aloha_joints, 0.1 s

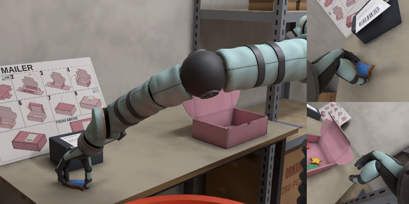R joints 85 91 -79 121 84 -40 50, 511 -234 230, 15 16 -98, 89 41 20, 29, tips 13 18 104, 18 60 105, 3 60 105. L joints 50 83 -74 67 86 -28 43, 519 607 12, 0 0 -100, -91 -41 0, 49, tips 12 -9 105, 18 -71 105, 4 -71 105. Torso joints 239. Base. Camera -323 1104 471, 72 -65 -25, -67 -74 1
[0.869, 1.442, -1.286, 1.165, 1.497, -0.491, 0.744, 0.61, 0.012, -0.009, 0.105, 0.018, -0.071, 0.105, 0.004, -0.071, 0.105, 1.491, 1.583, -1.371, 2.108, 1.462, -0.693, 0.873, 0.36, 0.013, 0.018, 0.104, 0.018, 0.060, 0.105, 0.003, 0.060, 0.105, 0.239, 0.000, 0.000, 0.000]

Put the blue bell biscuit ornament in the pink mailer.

[0.868, 1.436, -1.287, 1.159, 1.503, -0.491, 0.737, 0.43, 0.013, -0.018, 0.104, 0.018, -0.061, 0.105, 0.004, -0.070, 0.105, 1.492, 1.581, -1.371, 2.107, 1.463, -0.695, 0.874, 0.36, 0.013, 0.018, 0.104, 0.018, 0.060, 0.105, 0.003, 0.060, 0.105, 0.239, 0.000, 0.000, 0.000]
